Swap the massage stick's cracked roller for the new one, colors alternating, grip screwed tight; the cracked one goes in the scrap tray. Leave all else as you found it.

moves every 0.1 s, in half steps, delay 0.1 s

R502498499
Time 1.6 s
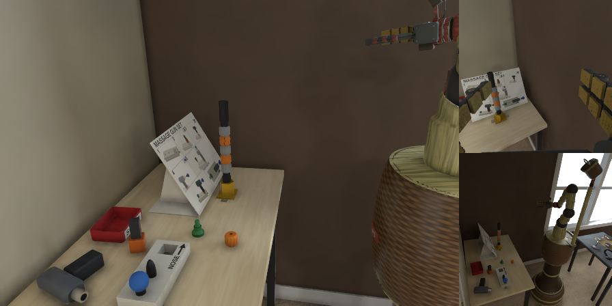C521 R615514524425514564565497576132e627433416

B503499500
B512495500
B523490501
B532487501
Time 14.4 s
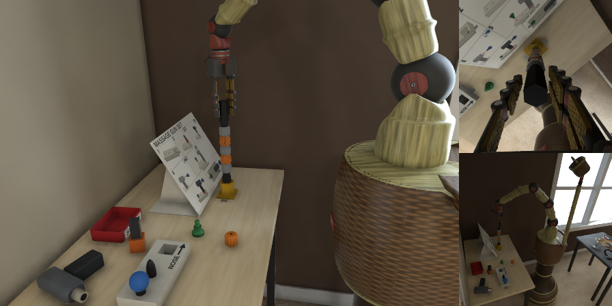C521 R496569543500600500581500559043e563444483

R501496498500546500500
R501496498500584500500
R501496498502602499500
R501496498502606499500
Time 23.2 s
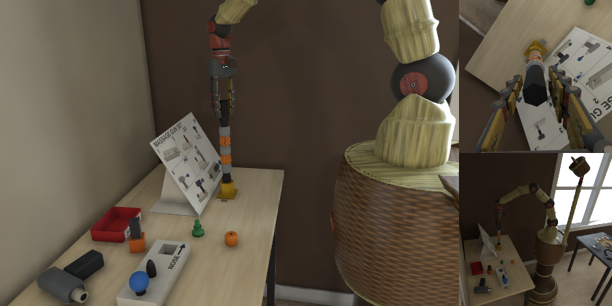C521 R495569543500600500405500468043e564445483

R501496498502606499500
R501496498500606500500
R501496498500606500500
R501496498499606498500
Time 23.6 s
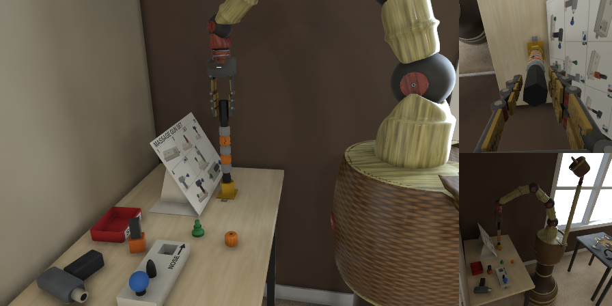C521 R496569543500600500412500547043e564445483

R501496498499606498460
R501498498502606499460
R503496497502598499460
R503496497500562500500
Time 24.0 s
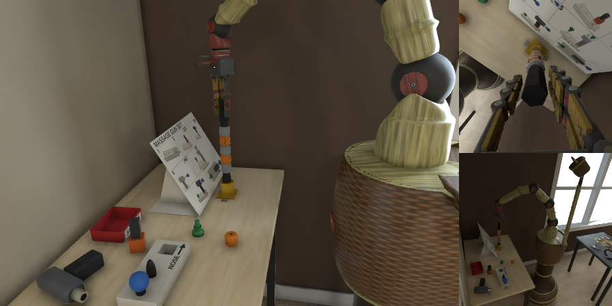C521 R495569543500600500471500596043e564445483

Re491496506
R501496498500504500462
hold
hold
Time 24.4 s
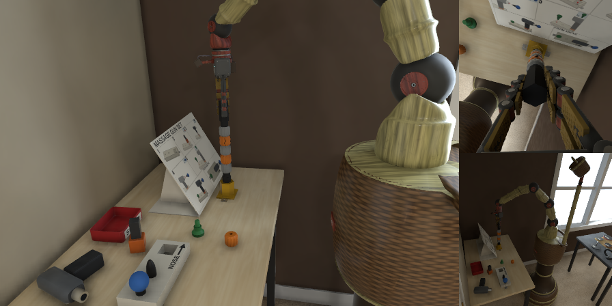C521 R496569543500600500490500599029e564445483

hold
R503496497500454500500
R501496498500410500500
R501496498501394502500
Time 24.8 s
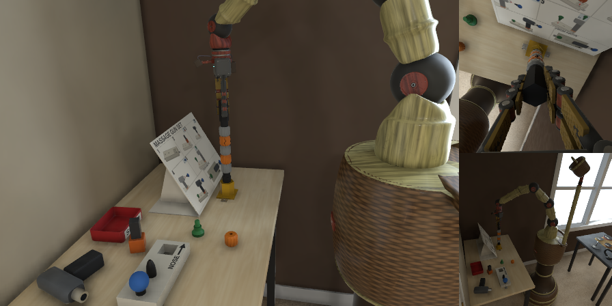C521 R496569543500600500477500597028e564445483

R501496498499394502500
R501496498499394502500
R501496498499394502500
R501496496499392502500
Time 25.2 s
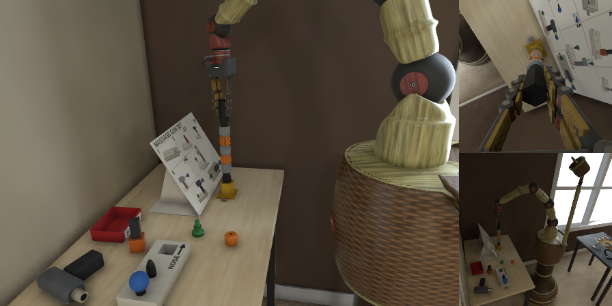C521 R496569543501600500409500542028e564445483

R501496496499392502500
R503496497499394502500
R503496497496394501500
R501496498496394501500
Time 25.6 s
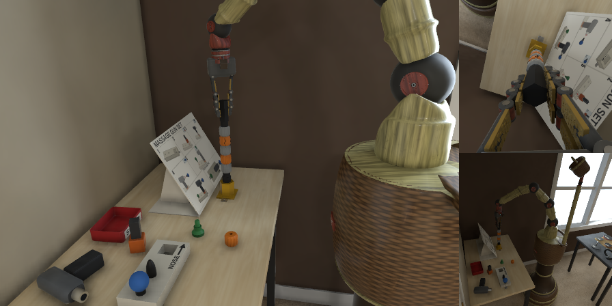C521 R496568543500600501407501463028e564445483

R501496498496394501500
R503496497496394501500
R503496495498392501500
R503496495498392501500
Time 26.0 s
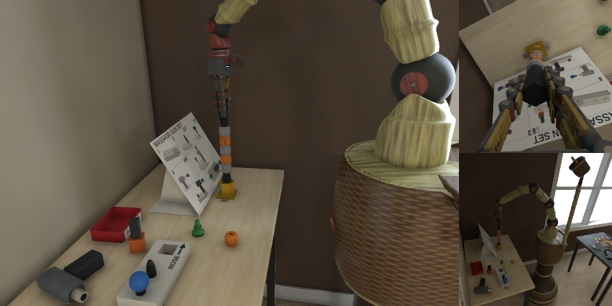C521 R495568543500600501453501412028e564445483

R501496498496394501500
R501496498496394501500
R503496497496394501500
R503496495498394501500
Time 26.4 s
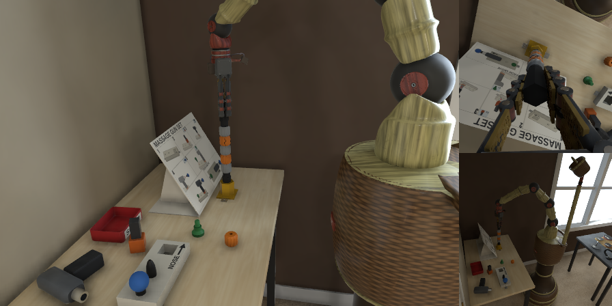C521 R495568543500600501541501409028e564445483

R503496495498392499500
R501496498498392499500
R501496498498394499500
R503496497498394499500
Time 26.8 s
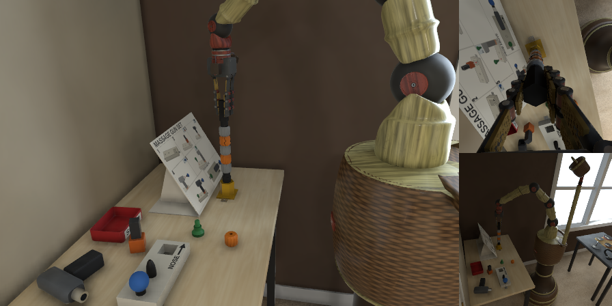C521 R495568543499600501590501457028e564445483

R503496497498392501500
R503496497498392501500
R501496498500400500515
R501496496499438498500
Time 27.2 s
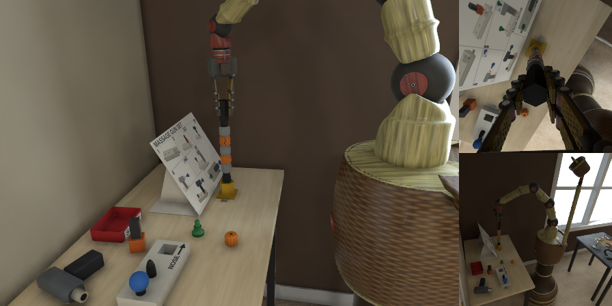C521 R496568543499600500590500544028e564445483

hold
hold
hold
R503496497500500500500
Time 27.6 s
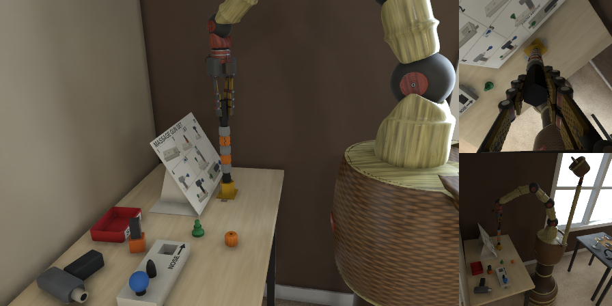C521 R495568543500600500580500560034e564445483

hold
hold
R501498498500508500500
R501498498500544500500
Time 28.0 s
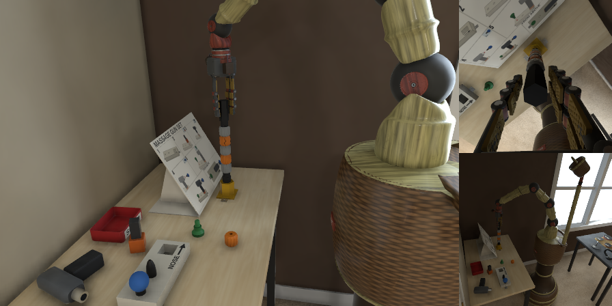C521 R496568543500600500581500559043e564445483

R501496498500584500500
R502494499500604500500
R502496499500606500500
R503496497501606498500
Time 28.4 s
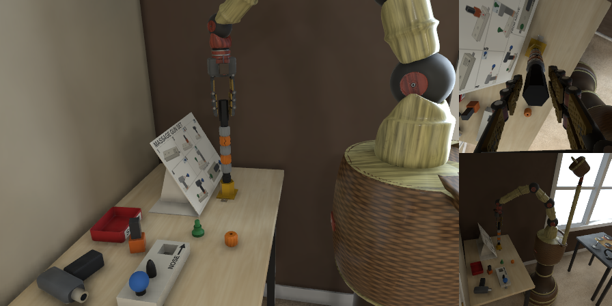C521 R495568543500600500599500511043e564445483

R503496497501606498500
R501496498502606499500
R501498498500606500500
R501496498500606500500
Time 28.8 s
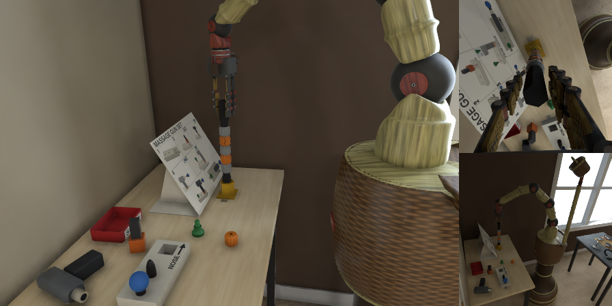C521 R496568543500600500570500429043e564445483

R501496498499606498500
R501496498499606498500
R501496498502606499500
R501496498502608499500
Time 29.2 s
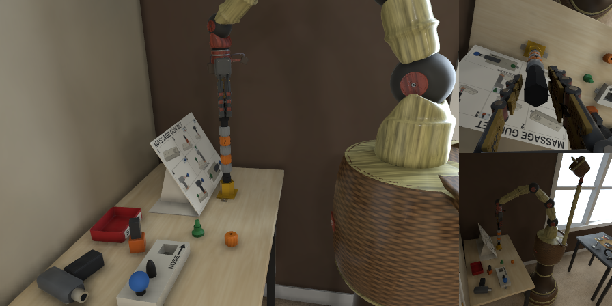C521 R496569543500600500497500400043e564445483

R503496495500608500500
R503496497500606500500
R502496499499606498500
R501496498499606498500
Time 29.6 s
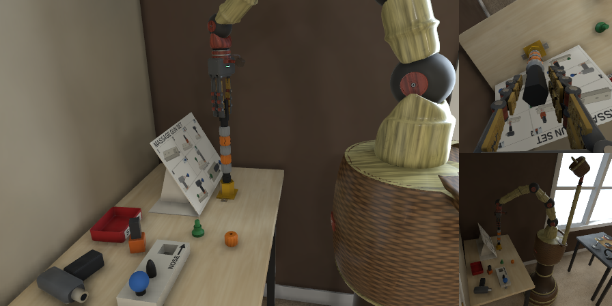C521 R496568543500600500426500433043e564445483

R501496498502606499500
R501496498502606499500
R503496495500606500500
R503496497500606500500
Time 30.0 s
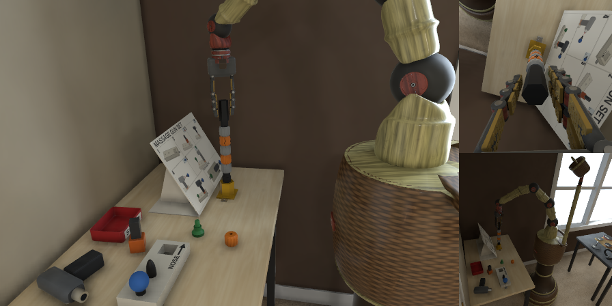C521 R495568543500600500400500507043e564445483

R501496498500606500500
R501496498499606498500
R501496498499606498460
R501496498502606499460
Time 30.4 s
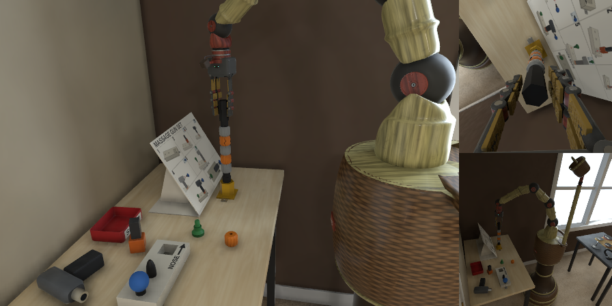C521 R496568543500600499436501577043e564445483

R503496497502598499460
R503496497500562500500
R501496498500522500461
hold
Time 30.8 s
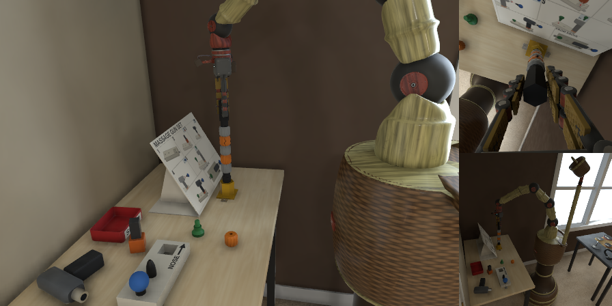C521 R496568543500600500489500599029e564445483

hold
hold
hold
R503496497500456500500
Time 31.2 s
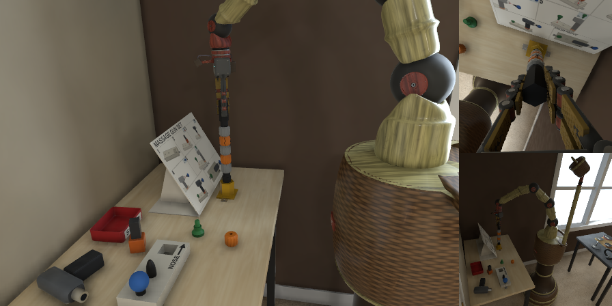C521 R496568543500600500489500599029e564445483

R503496497501410502500
R501496498501394502500
R501496498501394502500
R501496498501394502500
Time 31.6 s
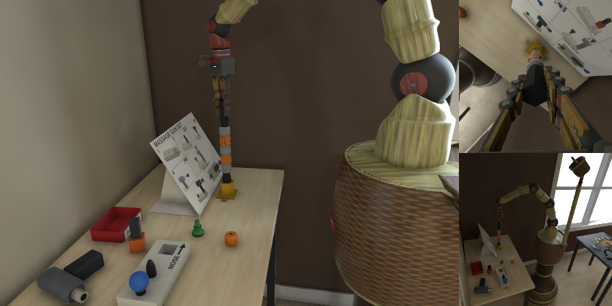C521 R496568543500600500432500573028e564445483

R501496498499394502500
R501496498499394502500
R501496496499394502500
R501496496499394502500
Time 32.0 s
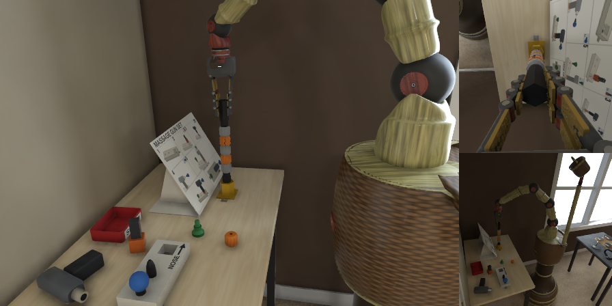C521 R496568543501600501400501502028e564445483

R501496498497394503500
R503496497496394501500
R503496497496394501500
R503496495496394501500
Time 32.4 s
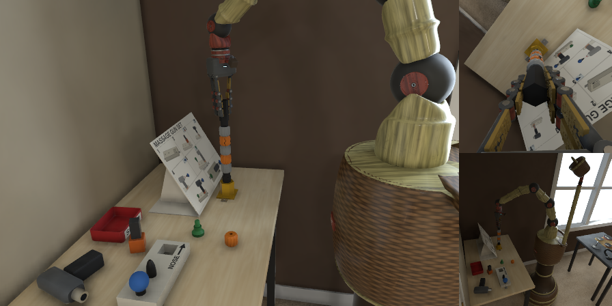C521 R495568543501600501429501430028e564445483

R503496495496394501500
R503496497496392501500
R503496497496392501500
R501496498496394501500
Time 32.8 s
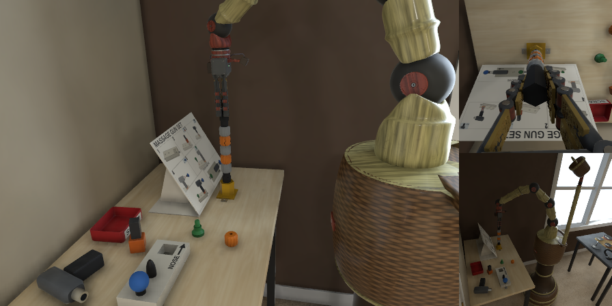C521 R496568543500600501492501400028e564445482

R501496496498394501500
R501496496498394499500
R503496497498394499500
R503496497498394499500
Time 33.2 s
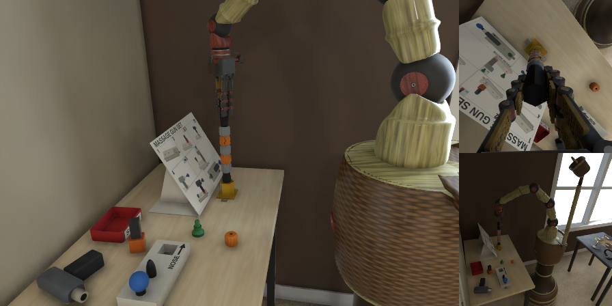C521 R495568543500600501573501432028e564445482

R503496497498394499500
R503496497498394499500
R503496497498392499500
R501496498498392499500
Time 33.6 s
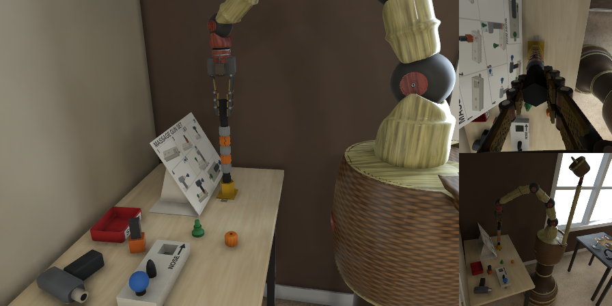C521 R496568543499600501600501505028e565445482

R501496498498402499515
R503498497500438500500
Re486496510
hold
